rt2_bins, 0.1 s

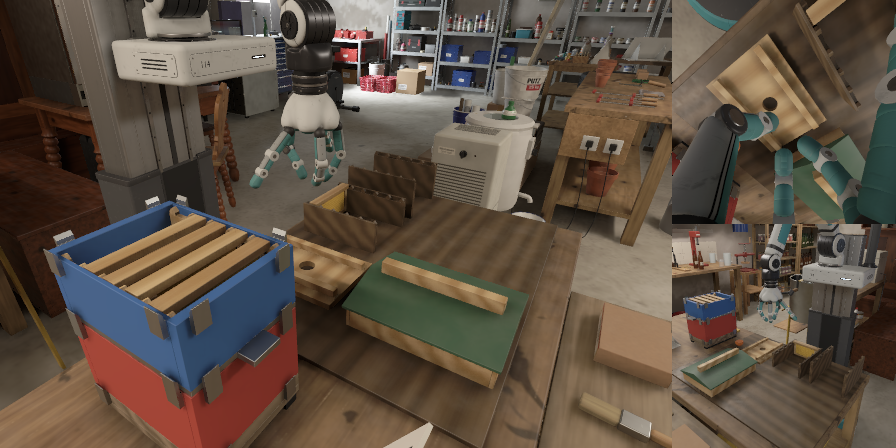R 455 -113 195, 0 2 -100, 99 -10 0, 27, tips 0 -22 147, 113 -37 129, 13 17 147, -13 17 147, -113 -36 129. Base. Camera 814 -729 467, -40 79 -47, 89 45 1

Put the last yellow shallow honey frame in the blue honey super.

0 123 145 121 128 127 128 212 128 128 128 128 128 128 128 128 128 128 128 128 128 128 128 128 128 128
